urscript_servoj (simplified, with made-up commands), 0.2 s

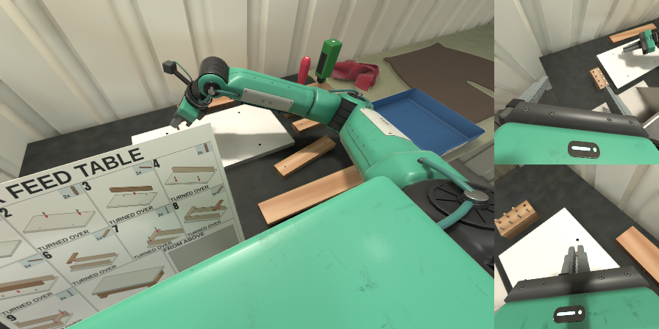R joints 65 35 -64 108 -112 64 8, 620 -23 76, 35 58 -74, 86 -52 0, 6. L joints 17 100 6 117 -65 61 -7, 511 403 295, 57 -41 -71, -58 -81 0, 110. Torso joints 547. Base. Head -25 55. Camera 120 -29 487, 52 -25 -82, -43 -91 0
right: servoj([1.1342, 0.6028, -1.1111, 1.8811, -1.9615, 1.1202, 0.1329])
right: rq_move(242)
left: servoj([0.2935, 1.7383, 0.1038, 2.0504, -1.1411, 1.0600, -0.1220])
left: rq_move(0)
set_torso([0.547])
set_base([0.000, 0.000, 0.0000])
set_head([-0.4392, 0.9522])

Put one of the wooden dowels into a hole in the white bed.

right: servoj([1.1408, 0.5697, -1.1184, 1.8472, -1.9711, 1.1191, 0.1311])
right: rq_move(255)
